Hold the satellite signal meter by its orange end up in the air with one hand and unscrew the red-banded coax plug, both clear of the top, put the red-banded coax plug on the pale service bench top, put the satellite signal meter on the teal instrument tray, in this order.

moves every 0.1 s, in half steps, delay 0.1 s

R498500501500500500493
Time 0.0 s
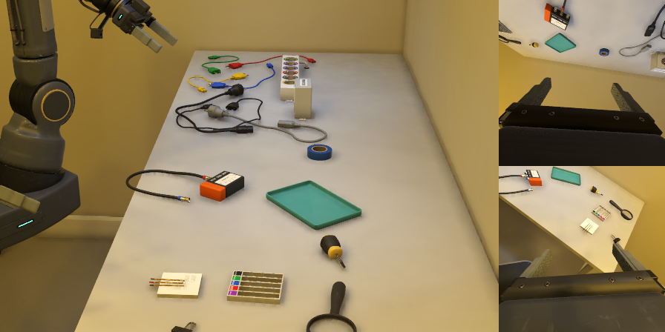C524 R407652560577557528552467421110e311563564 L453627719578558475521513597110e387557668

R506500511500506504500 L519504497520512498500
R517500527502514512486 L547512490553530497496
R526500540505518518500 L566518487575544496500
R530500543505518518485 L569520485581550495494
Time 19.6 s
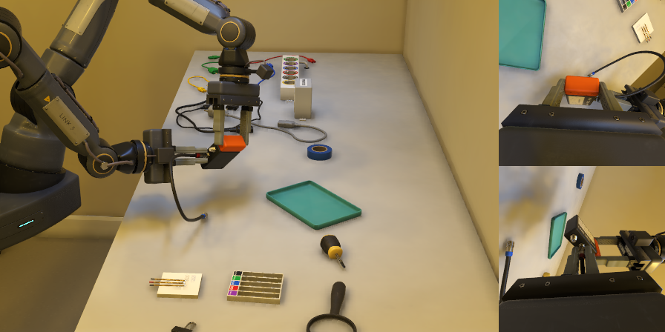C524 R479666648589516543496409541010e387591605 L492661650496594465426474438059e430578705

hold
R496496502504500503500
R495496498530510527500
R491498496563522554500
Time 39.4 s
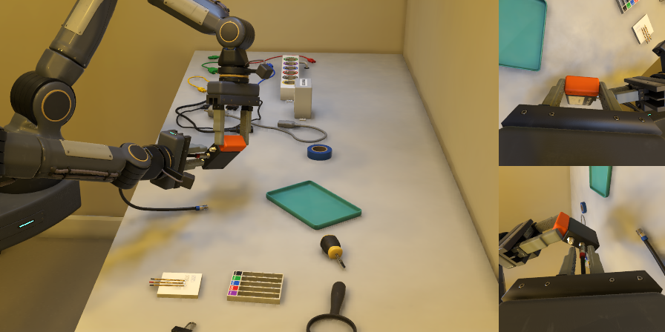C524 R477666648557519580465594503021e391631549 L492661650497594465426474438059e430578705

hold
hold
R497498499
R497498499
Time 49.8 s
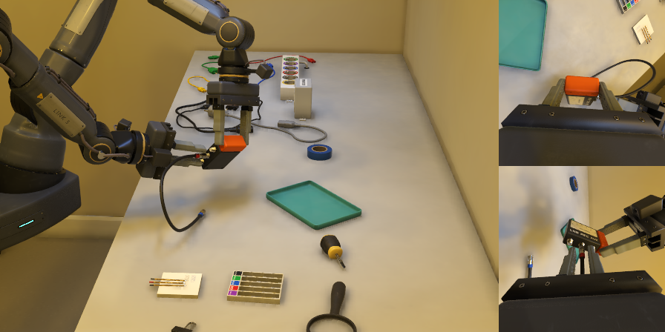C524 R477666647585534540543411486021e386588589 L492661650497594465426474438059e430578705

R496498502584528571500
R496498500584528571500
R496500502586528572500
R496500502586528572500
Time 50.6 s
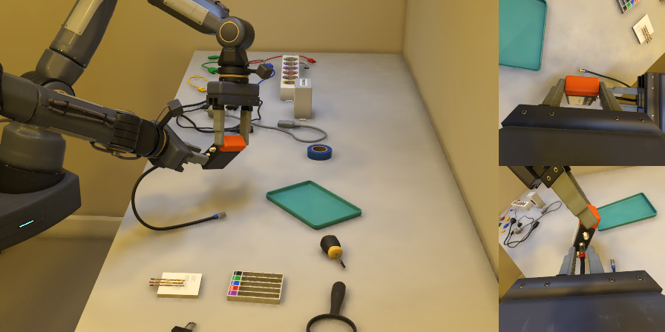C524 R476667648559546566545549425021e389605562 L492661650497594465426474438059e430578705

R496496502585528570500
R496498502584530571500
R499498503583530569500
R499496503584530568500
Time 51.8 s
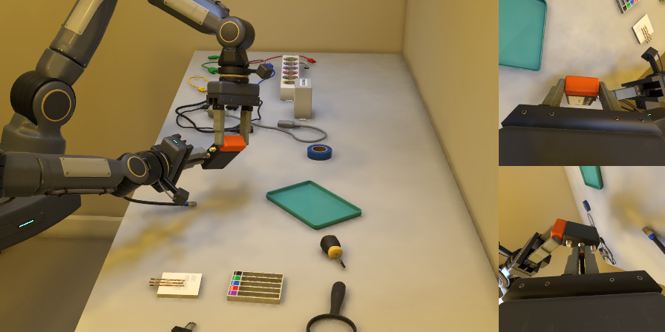C524 R477666648558516580460591510010e391630549 L492661650497594465426474438059e430578705

R496500502425474436500
R496500500415472428500
R497500499413470427500
R499500498414470428500
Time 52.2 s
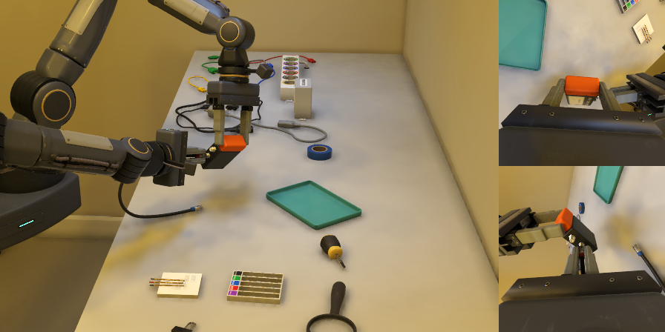C524 R476667648554534577506589456010e391612557 L492661650496594465426474438059e430578705

R499500498415470428500
R499500498416470429500
R499500498416470429500
R499498498415470428500
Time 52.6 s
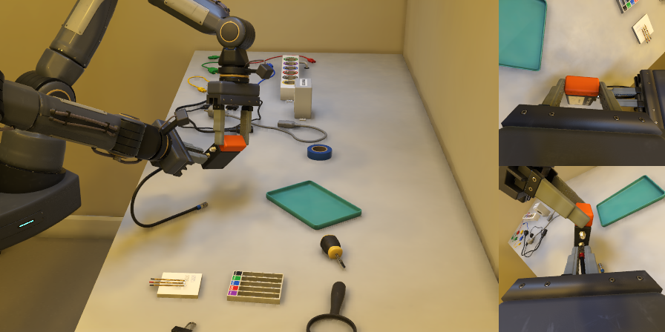C524 R477667648561549562555531422010e389600567 L492661650496594465426474438059e430578705

R499498498415470428500
R499496498416472429500e493462563
R500496500414470428500
R498496501414470428500
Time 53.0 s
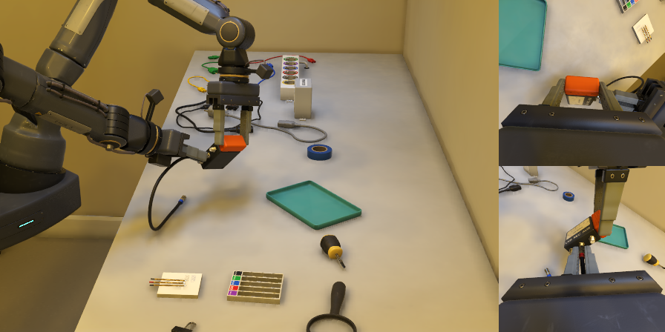C524 R477667647577545545564443448010e387592579 L492661650496594465426474438059e430578705

R497496499414470428500
R497496499414470428500e498488581
R496496497416472429500
R495496498416472429500e503506578
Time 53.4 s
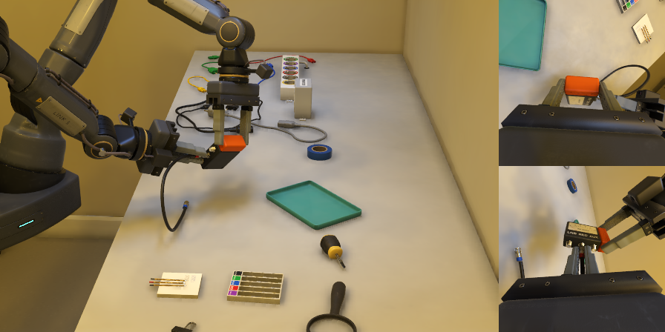C524 R477666647587530540532405502010e386589594 L492661650496594465426474438059e430578705

R495496498429476441500
R496496500465488469500
hold
R498498501500500500500
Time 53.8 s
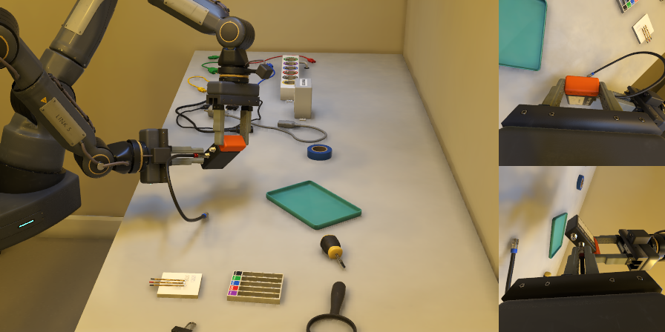C524 R477666647589516543496409542010e387590602 L492661650496594465426474438059e430578705

hold
hold
hold
hold
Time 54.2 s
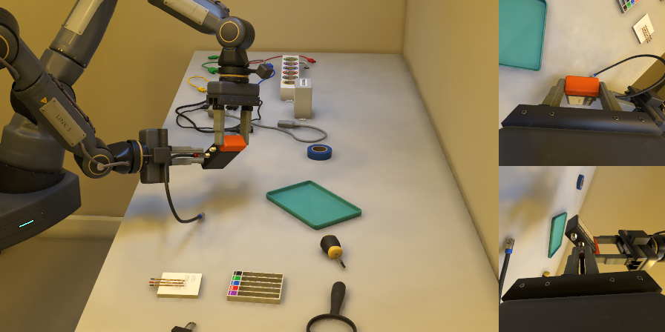C524 R477666647589516543496409542010e387590602 L492661650497594465426474438059e430578705

hold
R484496491504502503500
R472496481510504510500 L499498498502502499500
R472506486526510522500 L507498501510516497500
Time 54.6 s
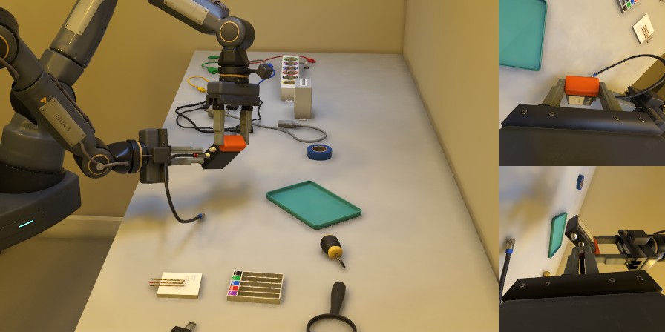C524 R475666646589517542498408540010e386589600 L492661650496594465426474438059e430578705

R481520499540518535500e497494481 L519498501519532492500
R489526508546522543500e500500487 L526500502522540490500
R489526513547520545500e502502483 L526500502524540489500
R489526513548520542500 L525498500524540489500
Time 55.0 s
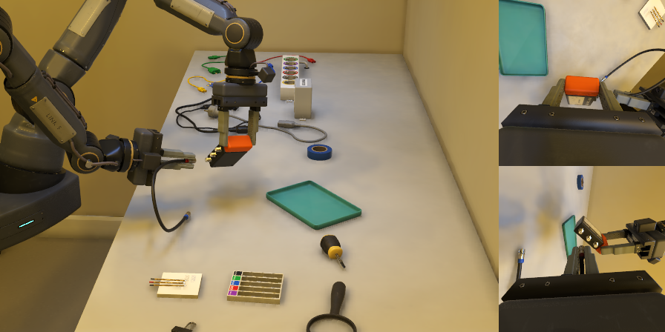C524 R472670646588529538527404511010e386588596 L497662650495598479412485454059e437582703

R489526513548520542500 L525498500524540489500
R490528515546520543500 L528502501524540489500
R488526516546520543500 L528502501523540488500
R487528518549522544500 L528502501523542488500
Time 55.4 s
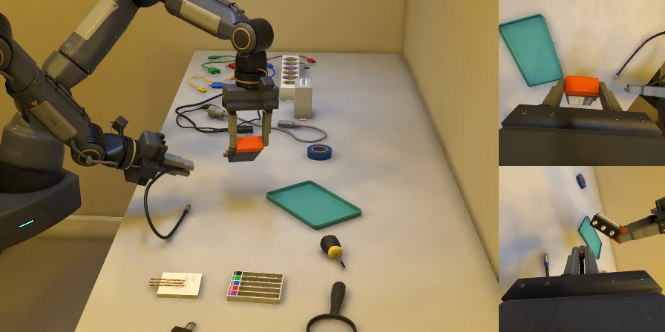C524 R470676649582543538554420473010e388591590 L503662650499600497402498481059e444585698

R488526516549522544500 L528502501524542489500e529520482
R486526517549520544500 L530506500524542489500
R487526518548520542500 L531508499522540490500
R487530518548520542500 L529510498522540490500
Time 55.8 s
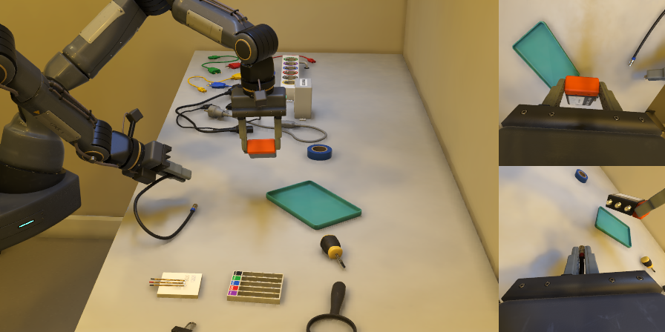C524 R468682652572554543568457441010e391596582 L510664650508599513401507512059e449589694

R487534518547520541500 L529512498524540489500
R489540513538516532500 L529514498524542489500
R493544508526510522500 L531516499523542488500
R496544505513504511500 L531522499523540488500
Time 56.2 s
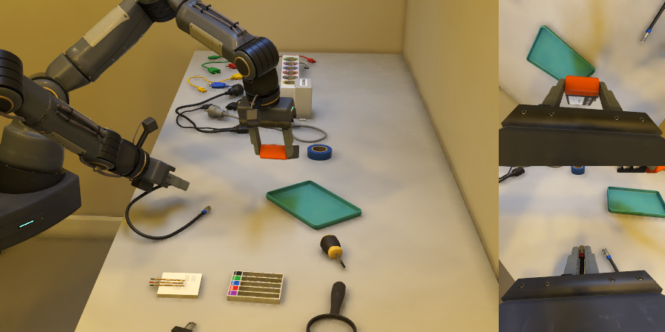C524 R466691656563558552565498424010e395607575 L518668650523594526412509546059e453591690

R496540502 L530528497524540489500e521522489
R497524499 L531534495524542489500
L529542495521540489500
L529554495521540489500
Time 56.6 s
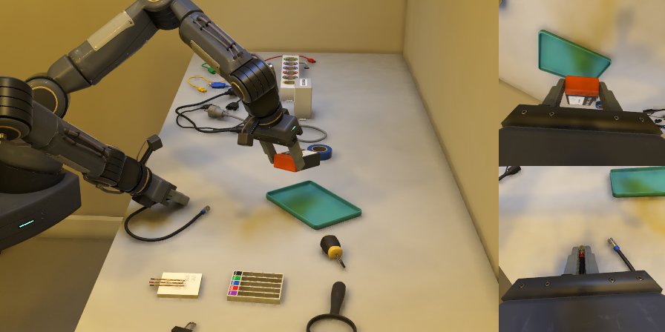C524 R466697656562559552565500424010e397614573 L524674649537587532428505569059e457595688

L529562495522538490500
L516540496515524494500
L504514498505510497500
L497496499
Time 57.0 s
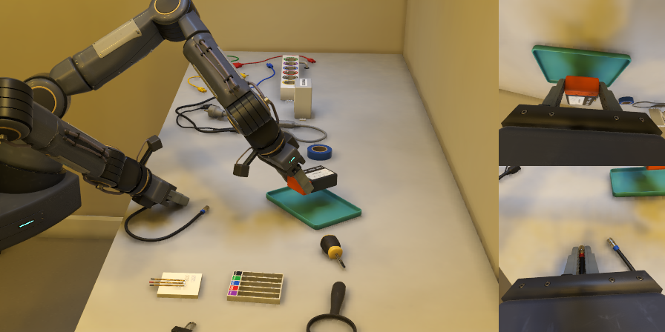C524 R466697656562559552565500424010e397614573 L529685648548581533445499583059e461600685

hold
hold
hold
L498496501
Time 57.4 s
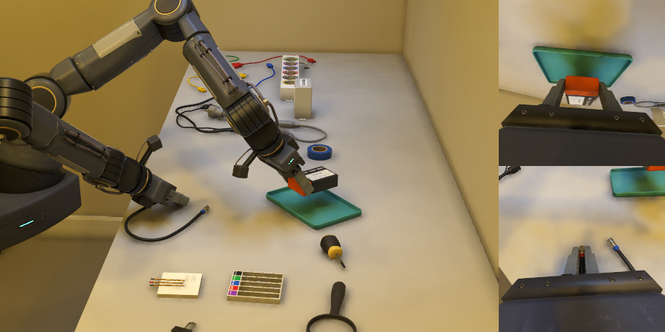C524 R466697656562559552565500424010e397613573 L529685648548581533445500583059e461600685

hold
L498496501
hold
hold
R496498502500500500524
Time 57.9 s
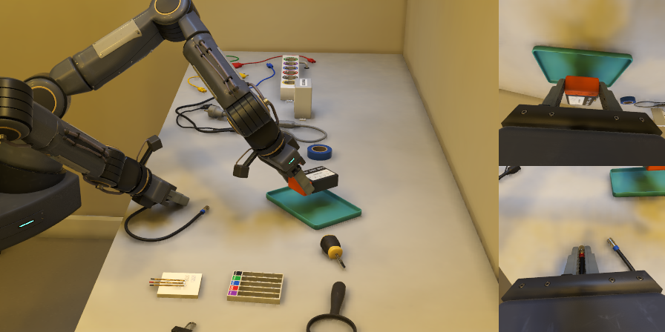C524 R466697656562559552565500424010e397613573 L530684649548581533445500583059e460600686

hold
R497498499
hold
hold
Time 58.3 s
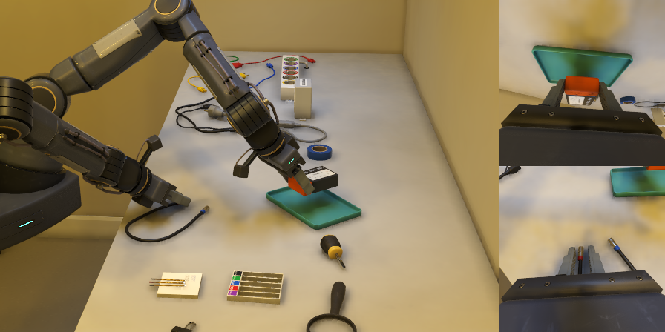C524 R466697656562559552565500424034e397613573 L530684649548581533445500583059e460600686

hold
R494480497
R483450489
R474428482e463422499 L497496499501500497500
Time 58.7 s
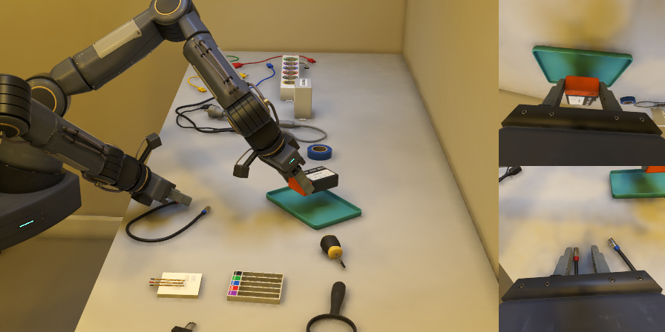C524 R464693655562559552565500424034e395609573 L530685649548581533445500583059e460600686

R472420477e456416499
R471422475e451422493
R469426471e448432487
R466428466e442434481
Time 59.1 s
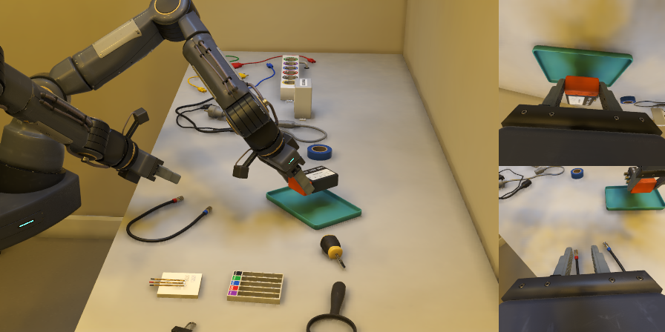C524 R458676650562558552564500424034e385592571 L530685648549581533445500583059e461600685

R463434461e440440478
R469448467e449456482
R482474483e475480491
Re495496498
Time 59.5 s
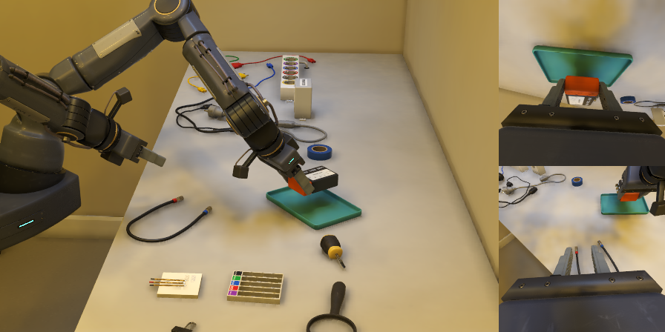C524 R453666643562559552564500424034e375583567 L529684648549581533445500583059e461600685

hold
hold
L496516502e508516502
L496534502e514526501
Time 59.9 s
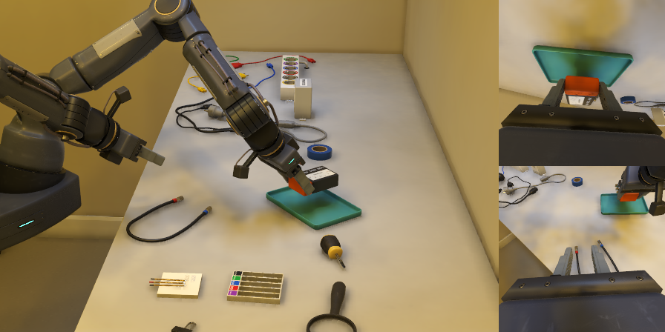C524 R453666643562559552565500424034e375583567 L530686649549581533445500583059e461601686

L498540501
L497532499500502500500
L497528499
L497522499
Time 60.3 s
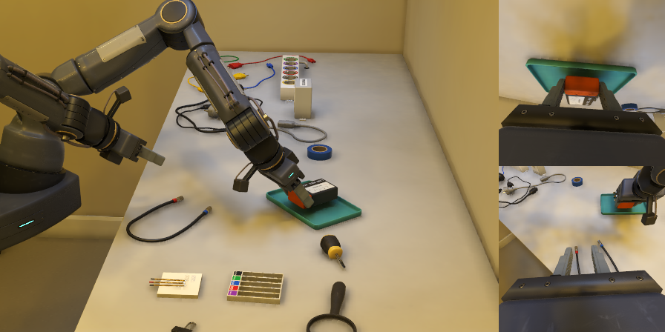C524 R453666643562559552565500424034e375583567 L530695649549581532445500584059e464605685

L497512499
hold
hold
L497498499500500500517
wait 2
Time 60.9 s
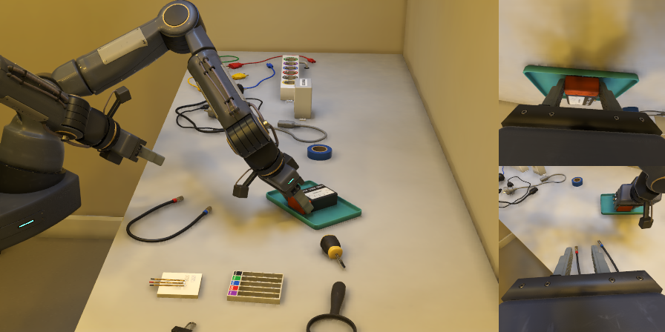C524 R453666643562559552565500424034e375583567 L530696649549581532445499584059e464606685

hold
hold
hold
L493482499
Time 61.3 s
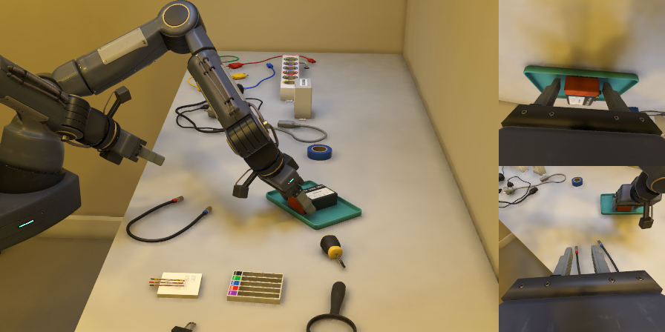C524 R453666643562559552565500424034e375583567 L530696649549581532445500584076e464606685

L485456494
L474434489
L467426489500500500503e473456508
L457424492500500500507e467454511
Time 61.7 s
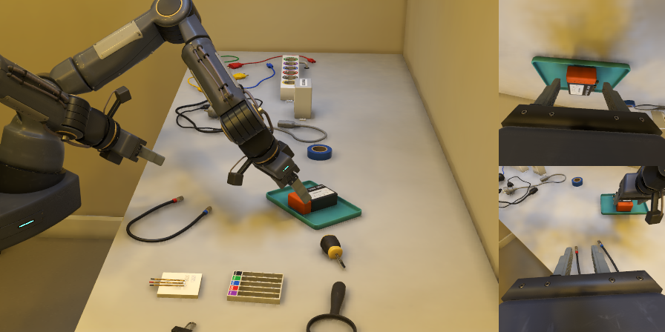C524 R453666643562559552565500424034e375583567 L525684647549581532445500584076e460598686

L444422494e460446510
L433418493500498500514e452440508
L427420492e446440509
L441438496e455456506
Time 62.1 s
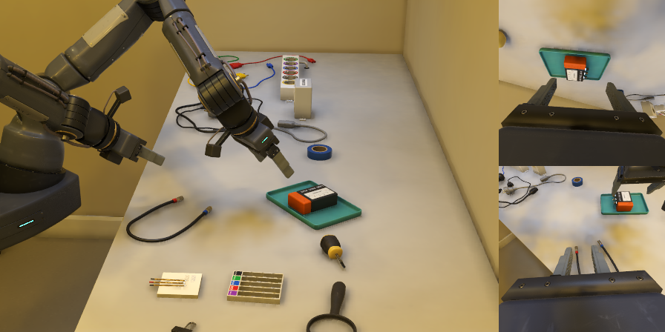C524 R453666643562559552565500424034e375583567 L512668645549581532445500583090e449586688

L470468498
L491492500
L497500499500500500500
L497498499
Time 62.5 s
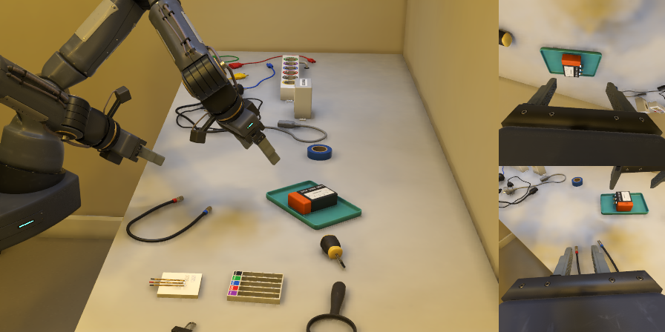C524 R453666643562559552565500424034e375583567 L509664645549581532445500583090e446583688

hold
hold
hold
hold
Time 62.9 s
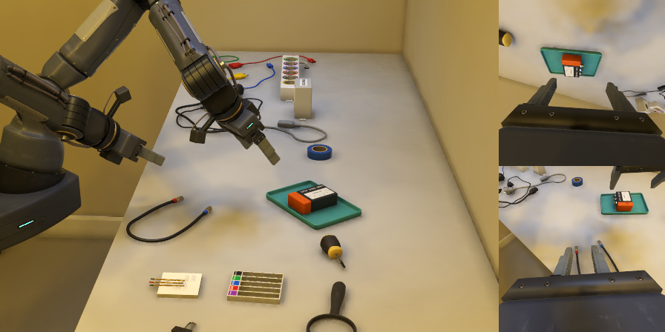C524 R453666643562559552565500424034e375583567 L509664645549581532445500583090e446583688

hold
hold
hold
hold
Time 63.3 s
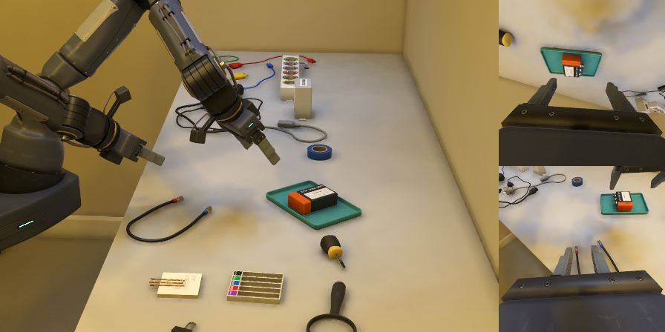C524 R453666643562559552565500424034e375583567 L509664645549581532445500583090e446583688

done
